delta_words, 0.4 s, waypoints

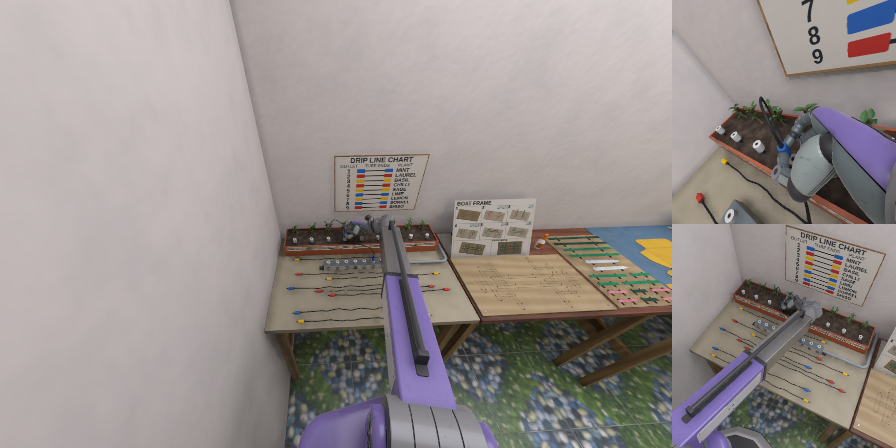R 39 777 828, -77 54 -34, -31 15 94, 0, tips 18 38 104, 20 60 103, 7 32 69, -7 29 63, -17 31 56. Base. Camera 893, 0 65 76, 100 0 0

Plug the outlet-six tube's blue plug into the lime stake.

R away 1 tipaway 0 open 1t503518486i502485491m500500500r500500499l501500500 B500500500
